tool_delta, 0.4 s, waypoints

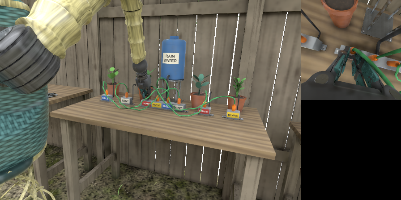R -17 294 1250, 17 86 48, 93 2 -37, 17. Camera 377, 1 25 97, 100 -3 0

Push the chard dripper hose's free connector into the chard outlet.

R489500518499498499483
